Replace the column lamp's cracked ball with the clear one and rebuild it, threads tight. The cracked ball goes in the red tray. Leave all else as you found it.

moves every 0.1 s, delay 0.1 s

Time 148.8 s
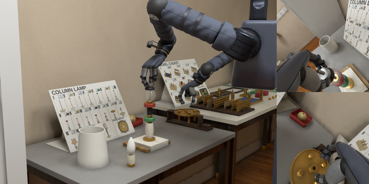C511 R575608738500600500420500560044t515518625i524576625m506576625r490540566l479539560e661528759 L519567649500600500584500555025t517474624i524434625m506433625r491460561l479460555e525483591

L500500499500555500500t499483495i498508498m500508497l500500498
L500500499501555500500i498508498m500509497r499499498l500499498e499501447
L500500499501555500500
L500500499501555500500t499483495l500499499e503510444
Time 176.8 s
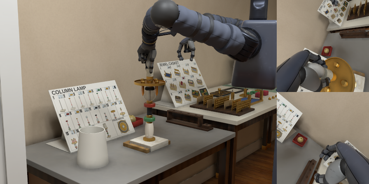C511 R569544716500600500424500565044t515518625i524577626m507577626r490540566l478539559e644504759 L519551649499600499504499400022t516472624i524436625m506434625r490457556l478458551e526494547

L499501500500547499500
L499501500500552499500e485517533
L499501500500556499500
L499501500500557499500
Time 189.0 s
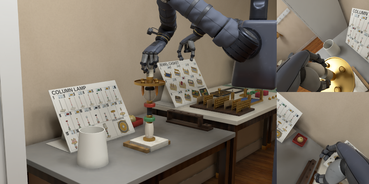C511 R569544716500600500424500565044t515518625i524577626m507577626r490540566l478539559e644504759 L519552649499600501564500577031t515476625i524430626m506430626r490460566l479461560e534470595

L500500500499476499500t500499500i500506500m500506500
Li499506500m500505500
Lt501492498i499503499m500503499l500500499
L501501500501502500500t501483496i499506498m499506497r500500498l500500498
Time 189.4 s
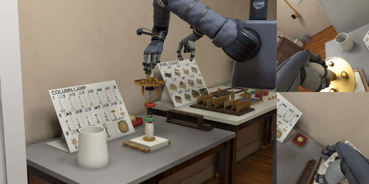C511 R569544716500600500424500565044t515518625i524577626m507577626r490540566l478539559e644504759 L519552649500600500539500592025t515475625i524435626m507434626r490460566l479461560e533473600

L501501500500513500500t502475492i498509496m499509495r500500497l501500497
L501500500500526500500i498510497r500500497
L501500499500540500500i498511497m500510496r500500497l501500497
L500500499501551500500t501478493m500511496r500500497
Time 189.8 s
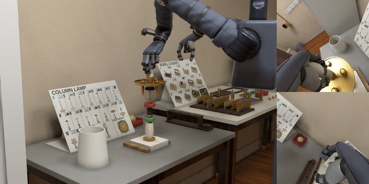C511 R569544717500600500424500565044t515518625i524577626m507577626r490540566l478539559e644504759 L519552650500600500561500579023t516472624i524435625m506434625r490460563l479461557e533472598

L500500499501556500500r500500497l500500498
L500500499500556500500r500500497l500500498e496500453
L500500500500556500500
L500500500500557500500t500478493r500499498l500499498e495512443
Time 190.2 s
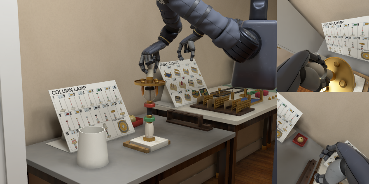C511 R569544716500600500424500565044t515518625i524577626m507577626r490540566l478539559e644504759 L519552649500600500599500511023t516472624i524435626m506434625r490461559l479461554e531471582

L500500499501556500500
L500500499501554500500
L499500499500549500500r500499499l500499499e500523456
L499500500500544500500
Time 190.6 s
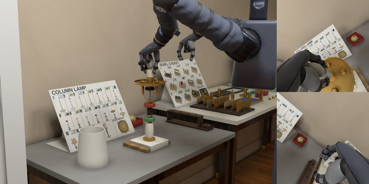C511 R569544716500600500424500565044t515518625i524577626m507577626r490540566l478539559e644504759 L519552649500600500576499436023t515472624i524435626m506434625r490460558l479460552e529479559

L499500500500540500500
L499500500501538500500r499499499l500499499
L499500500501538499500e491534488
L499500500500538499500e487542494
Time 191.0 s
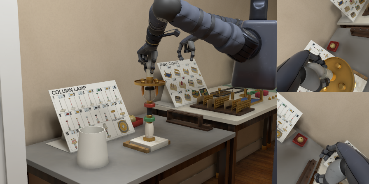C511 R569544716500600500424500565044t515518625i524577626m507577626r490540566l478539559e644504759 L519552649499600500528500404023t515472624i524435626m506434625r490459557l478459551e528487548

L499500500500540499500r500498499
L499500500500542500500
L500500500500545500500
L500500500500550499500
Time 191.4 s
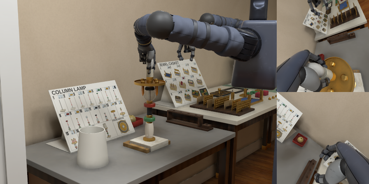C511 R569544716500600500424500565044t515518625i524577626m507577626r490540566l478539559e644504759 L519552649499600500469500405023t515472624i524435626m506434625r490457556l478458551e523502548

L499500500499554499500e485514542
L500500500499557499500
L500500500499557500500e490505553
L500500500500557500500e494500553
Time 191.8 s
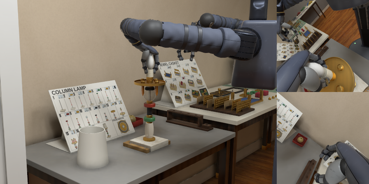C511 R569544716500600500424500565044t515518625i524577626m507577626r490540566l478539559e644504759 L519552649499600500411500455023t515472624i524435626m506434625r490457556l478458551e518508564

L501500500499557500500t500479493
L501500501499557500500e502493550
L501500501498555500500e507479544
L501500501498547500500e510470535
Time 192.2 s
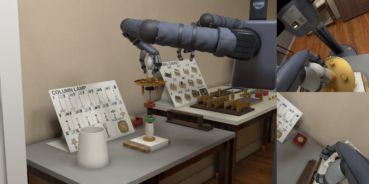C511 R569544716500600500424500565044t515518625i524577626m507577626r490540566l478539559e644504759 L519552649500600502406499535023t515472624i524435626m506434625r490457556l478458551e517508584

L501500500499536500500e509474524
L501500500499519500500
hold
L501499500499501501500
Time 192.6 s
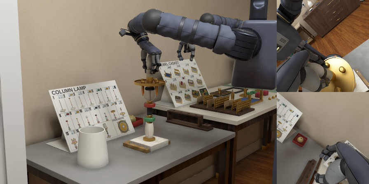C511 R569544716500600500424500565044t515518625i524577626m507577626r490540566l478539559e644504759 L519552649500600501428500570023t515473624i524436626m506434625r490457556l478458551e520498594

hold
Lt500485496i499507498m500507498
Lt500497499i500502499m500502499
L501500500500499500500t500501500i500499500m500499500
Lt500502500i500498500m500498500
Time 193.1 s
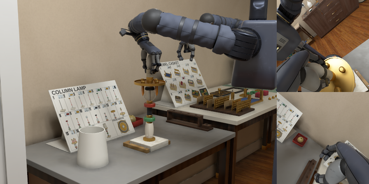C511 R569544716500600500424500565044t515518625i524577626m507577626r490540566l478539559e644504759 L519552649500600500429500570024t514473624i524435626m506434625r490457556l478458551e520498595

L501500500500495500500t500503500i500496500m500496500
L501500500500482500500t500504500i500494500m500495500r500501501l500500501e499498492
L500500500500468500500m500497500r500502504l500501504
L499499499500455500500t500501500i500498500r500501503l500501503e496501472
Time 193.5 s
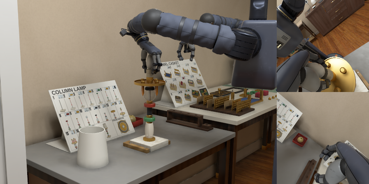C511 R569544716500600500424500565044t515518625i524577626m507577626r490540566l478539559e644504759 L519552650500600500421500561032t515477625i524431626m506430625r490457556l478458551e520498593

L500500498501447500500r500501506l501502505e496499462
L500500498501444500500l500500503
L500499499501443500500r500500503l500500503e503494449
L500499500501443500500r500500502
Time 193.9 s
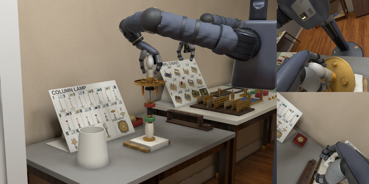C511 R569544716500600500424500565044t515518625i524577626m507577626r490540566l478539559e644504759 L519552649499600499400499493035t515478625i524428626m506429625r490459562l478460556e519498578

L501499500501444500500r500500502e511489450
L501500500501444500500l501500501
L500499500501445500500r500501501e519478462
L501499500501449500500r500501501
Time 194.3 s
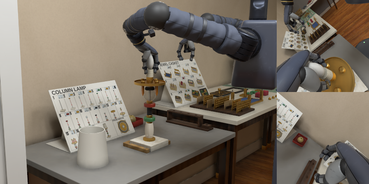C511 R569544716500600500424500565044t515518625i524577626m507577626r490540566l478539559e644504759 L519552649500600499446499416035t515478625i524428626m506429625r490459565l478460558e524491555

L501499500501453500500l500501501e523461487
L501500501501461500500
L501500501500469501500
L500500500500474501500
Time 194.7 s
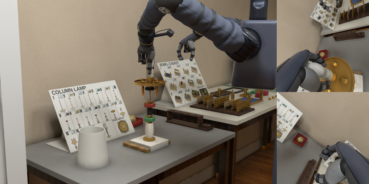C511 R569544716500600500424500565044t515518625i524577626m507577626r490540566l478539559e644504759 L519552649501600500507500400035t515478625i524428626m506429625r490460566l478461559e534474553

L500499500500476500500e520467517
L501500500500476500500e513480513
L500500500500474500500e509486512
L500500499500473500500e505491511
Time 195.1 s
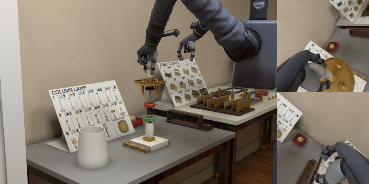C511 R569544716500600500424500565044t515518625i524577626m507577626r490540566l478539559e644504759 L519552649500600500537500407035t515478625i524428626m506429625r490460566l478461559e539465558

L499499500500472500500e499498509
L500500501500469500500e492506509
L500500501500460500500e485513516
L499500500500450500500e479518527
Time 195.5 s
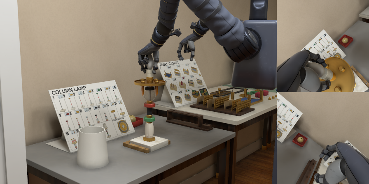C511 R569544716500600500424500565044t515518625i524577626m507577626r490540566l478539559e644504759 L519552649500600500571500430035t515478625i524428626m506429625r490460566l478461559e539464562

L499500501500444500500e480516539
L500500501500443500500
L501500501499443500500
L502500500499443500500e506496553
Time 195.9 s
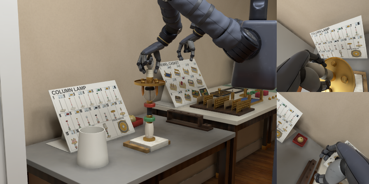C511 R569544716500600500424500565044t515518625i524577626m507577626r490540566l478539559e644504759 L519552649500600501600500510035t515478625i524428626m506429625r490460566l478461559e533469582

L502501500499443499500
L500501499500445499500t500495500i500505500m500504500
L500501499500452499500t500494500i500506500m500505500e502508529
L500501500500462499500t500495500i500506500m500505500
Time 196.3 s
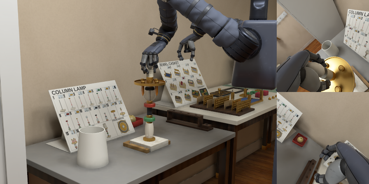C511 R569544716500600500424500565044t515518625i524577626m507577626r490540566l478539559e644504759 L519552649500600501568500573032t515477625i524430626m506430625r490460566l478461559e534470596

L501500500500479500500t501500500i500506500m500505500
L501500500500496500500t501495499i499503499m500502499
L501500500500515499500t502487497i498506498m500505498r500500498l501500498
L501500500500530499500t503479494i498509497m500508497r500500497
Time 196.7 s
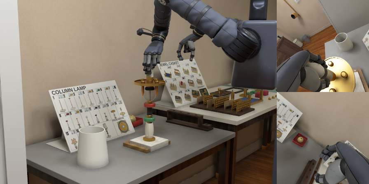C511 R569544716500600500424500565044t515518625i524577626m507577626r490540566l478539559e644504759 L519552649499600500540500592026t514475625i525434626m506434626r490460566l478461559e535472601

L500499500500542500500t502478493i498512496m500509496r500500497l501499497e501490478
L500499500500551501500i498513496m500510496r500500497
L500499500500555500500t501479493r500500497l500500498
L500499500500556500500r500500497l500500498e495500452
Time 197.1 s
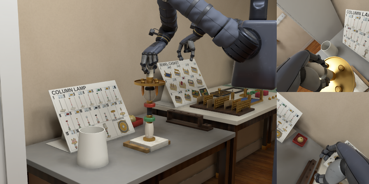C511 R569544716500600500424500565044t515518625i524577626m507577626r490540566l478539559e644504759 L519552649500600500583500555023t515472624i524434625m506434625r490460562l479460556e534469592

L500499500501555500500r500500497l500500498
L500499500501555500500e494513443
L500499500500555500500r500499498l500499498
L500499500500555500500e497523447
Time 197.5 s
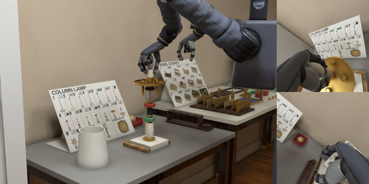C511 R569544716500600500424500565044t515518625i524577626m507577626r490540566l478539559e644504759 L519553649501600500597499477023t515472624i524434625m506434625r490460559l479460554e531471570

L500499500501549500500
L500499500501542500500t501479493r500499498l500499498
L500499500500538500500
L500499500500537500500e493529482
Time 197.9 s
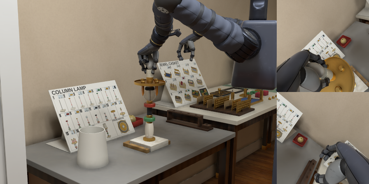C511 R569544716500600500424500565044t515518625i524577626m507577626r490540566l478539559e644504759 L519553649500600500558500418023t515472624i524434625m506434625r490459557l478459552e530481552

L500499500501538500500r499498499
L500499500501538500500
L500499500500539500500
L500499500500541500500
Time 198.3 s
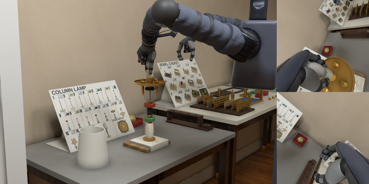C511 R569544716500600500424500565044t515518625i524577626m507577626r490540566l478539559e644504759 L519553649500600500507500400023t515472624i524434625m506434625r490457556l478458550e527493547

L500500500500545500500
L500500500500550500500
L500499500499554500500e485514540
L501499500499556500500e487507548
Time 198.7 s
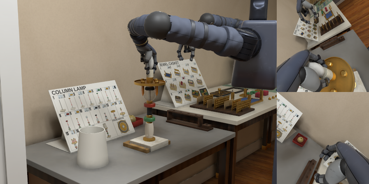C511 R569544716500600500424500565044t515518625i524577626m507577626r490540566l478539559e644504759 L519553649500600500445500416023t515472624i524434625m506434625r490457555l478458550e521503554

L501500500500557500500
L501500500500557500500e494503552
L501499499499553500500
L501499500498544501500
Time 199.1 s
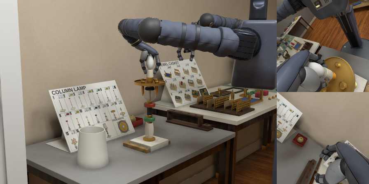C511 R569544716500600500424500565044t515518625i524577626m507577626r490540566l478539559e644504759 L519553649500600502400500492023t515472624i524434625m506434625r490457555l478458550e517506579

L501499500498537501500e502497532
L501499499499534501500e504489526
L501499499499534501500e506482525
L501499500499534501500e509475523
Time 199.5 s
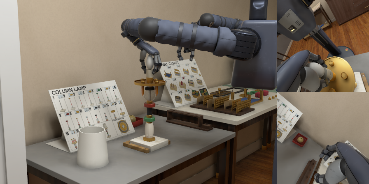C511 R569544716500600500424500565044t515518625i524577626m507577626r490540566l478539559e644504759 L519553650500600501411500545023t515472624i524434625m506434625r490457555l478458550e518503590

L501499500499527501500e509476518
L500499499499514500500t499479494
hold
L500499499500501500500
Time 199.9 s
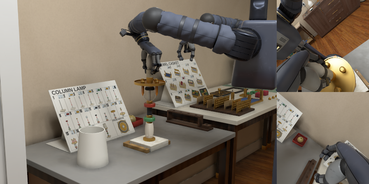C511 R569544717500600500424500565044t515518625i524577626m507577626r490540566l478539559e644504759 L519553650500600500428500570023t517472624i524434625m506435625r490457555l478458550e521497595

Lt496479493
hold
Lt498488497i499507498m500505498
L500499499500500500500t500499500i500501500m500501500
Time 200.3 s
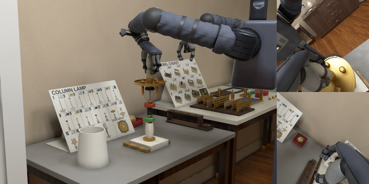C511 R569544716500600500424500565044t515518625i524577626m507577626r490540566l478539559e644504759 L519553650500600500429500570023t516472624i524434625m506435625r490457555l478458550e521497595

L500499499500499500500t501501500i500499500m500499500
Lt500502500i500497500m500497500
L500500499500494500500t500503500i500496500m500496500
L500500500500483500500t500503500i500496500m500496500e499499492
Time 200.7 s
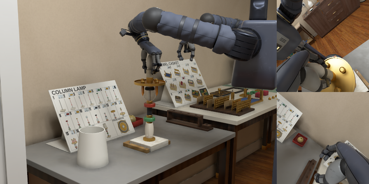C511 R569544716500600500424500565044t515518625i524577626m507577626r490540566l478539559e644504759 L519552649500600500427500569029t517476625i524432626m505432625r490457555l478458550e520497595

L500500500500471500500m500498500
L500500499500462500500r500502504l500501503e497500476
L500500499500459500500t498493500i500506500m501505500r500503511l501503509
L500499499500464500500t498493500e498499472
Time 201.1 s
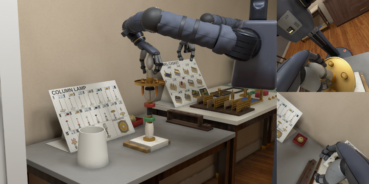C511 R569544716500600500424500565044t515518625i524577626m507577626r490540566l478539559e644504759 L519553649499600499403500523031t516476625i524430626m506431625r490459561l478460554e519497586

L500499500501475500500t499494500i500506500m501505500
L501500500501488500500t500500499i500506500m500501500
Lt501495499i499503499m500503499
L500500501500501500500t502485496i499505498m499506497r500500498l500499499
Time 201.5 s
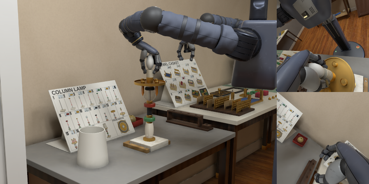C511 R569544716500600500424500565044t515518625i524577626m507577626r490540566l478539559e644504759 L519552649500600500400500500026t514475625i524436626m507433626r490460566l479461559e519497580

L499500501500505500500t503477493i498507497m499509496r500500497l501500497
L500500500500510500500t503481495i499507498m500508497l501500497
L501499500500516500500t502480494i499509497m500509497r500500497l501500497e501498513
L501499500500521500500t502480494i499510497m500510497r500500497
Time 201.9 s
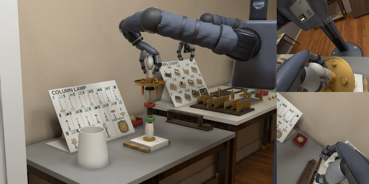C511 R569544716500600500424500565044t515518625i524577626m507577626r490540566l478539559e644504759 L519553649500600500400500510023t515472624i524435625m506434625r490460563l479461557e519497582

L501499500500526500500t500477493i498510497m500510496r500500497l500500498
L501500500500529500500r500500497l500500498e503499520
L500500499500531500500t496477493m500508497l500499498
L500499499500532500500t494477493i499511497r500499497l500499498
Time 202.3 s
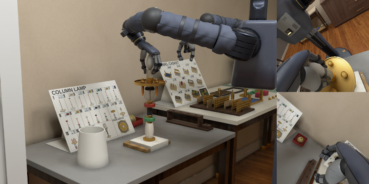C511 R569544716500600500424500565044t515518625i524577626m507577626r490540566l478539559e644504759 L519553650500600501411500547022t520472625i523435625m506435625r490460560l479461554e519497589

L500500500499526500500
L501500500499514500500t492478493l500499498
Lt491479492r500499499e502496503
hold
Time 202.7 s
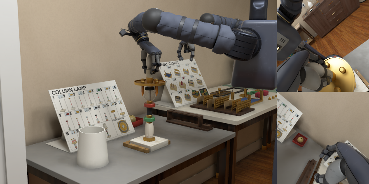C511 R569544716500600500424500565044t515518625i524577626m507577626r490540566l478539559e644504759 L519552649500600500429500570022t521471625i524435625m506435625r490459557l478459551e520498595

Lt489478492r500499499l500499500
hold
Lt493488496i499506498m500505498
Lt500499500i500501500m500501500l500501500
Lt500501500i500499500m500499500
Lt500502500i500497500m500497500
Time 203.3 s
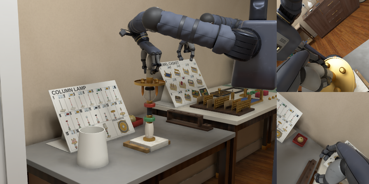C511 R569544716500600500424500565044t515518625i524577626m507577626r490540566l478539559e644504759 L519552649500600500429500570024t522473625i524435626m505435625r490458556l478459551e521497595

Lt499503500i500496500m500496500r500500501
Lt497506500i500494500m500493500r500501502l501500501
Lt495506500i500495500m500495500r500503503l501500503
Lt495503500m501497500r500501505l500501503
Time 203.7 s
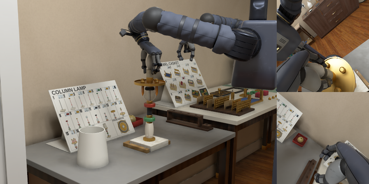C511 R569544716500600500424500565044t515518625i524577626m507577626r490540566l478539559e644504759 L519553649500600500429500570036t519479625i524428626m506428625r490460558l478459552e521497595

Ll500502505
Lt498499500r500500503l500500503
L500495500500496500500t499506500i500493500m500493500r500500502l500500503
L500485500500487500500t499508500i500491500m500491500r500500502l501500502
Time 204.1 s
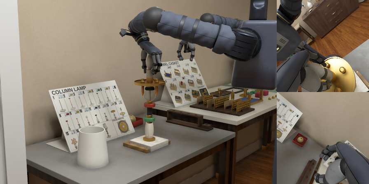C511 R569544716500600500424500565044t515518625i524577626m507577626r490540566l478539559e644504759 L519552649500600500429500570038t516480625i524427626m506427625r490460563l478460557e521497595

L500471499500475501500r500500502
L500457499500462501500r500500502l501500501e503481479
L499448499501458500500t500505500i500496500m500496500r500500502l500500501e505476475
L499445498501463499500t500513500i500488500m500488500e507476477
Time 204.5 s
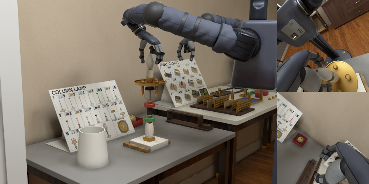C511 R569544716500600500424500565044t515518625i524577626m507577626r490540566l478539559e644504759 L519538650499600500406499534054t515488625i524418626m506418625r490460565l479461559e521492590

L495452495500467499500t500520499i500481500m500480500e507480477
L487466488500466500500t500520498i500482499m500480500e506486470
L477484479500462500500t500512498i500489498e503494460
L468504470500459500500e500510449
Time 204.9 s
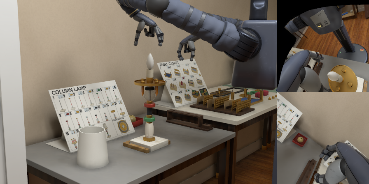C511 R569544717500600500424500565044t515518625i524577626m507577626r490540566l478539559e644504759 L515520646499600500401499483096t515510624i524396625m507396626r490460566l479461559e524483579

L462518465500458500500
L460524464500458500500
L461524465500459500500
L462523466500459500500e512512456
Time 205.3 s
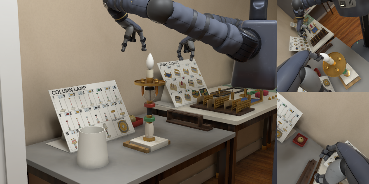C511 R569544716500600500424500565044t515518625i524577626m507577626r490540566l478539559e644504759 L499528632500600499430500429096t515512623i524398626m507394625r490460566l479461559e524489558

L463524467500459501500e514510460
L463526467500459501500e514511464
L464530467500459501500
L465533469500459501500
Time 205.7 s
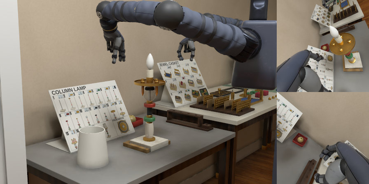C511 R569544716500600500424500565044t515518625i524577626m507577626r490540566l478539559e644504759 L483539618501600500484500401096t515512623i524398626m507394625r490460566l479461559e529494540

L468537471500459501500
L471540474500459501500e509520479
L474544477500460501500e506522484
L477548480500461501500e503519490
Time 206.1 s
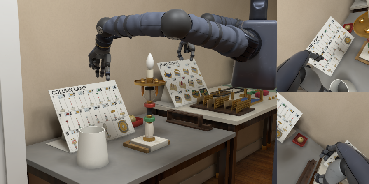C511 R569544716500600500424500565044t515518625i524577626m507577626r490540566l478539559e644504759 L469555606501600500543500410096t515512623i524398626m506394625r490460566l479461559e534501530

L481551483499463501500e500518495
L484553487499465501500e496517501
L488555490499467501500e492517507
L492555494500469501500
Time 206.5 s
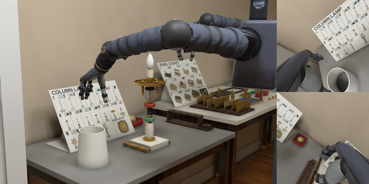C511 R569544716500600500424500565044t515518625i524577626m507577626r490540566l478539559e644504759 L461577599501600500583499445096t515512623i524398626m506394625r490460566l479461559e534509527

L495550497500474501500
L497539499499481500500
L499525500499488500500
L500511500
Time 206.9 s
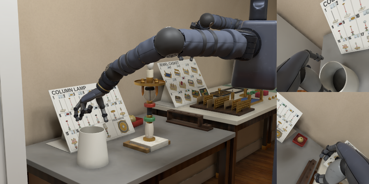C511 R569544716500600500424500565044t515518625i524577626m507577626r490540566l478539559e644504759 L459596597501600500597499475096t515512623i524398626m506394625r490460566l479461559e530515532

L501503500
hold
hold
hold
hold
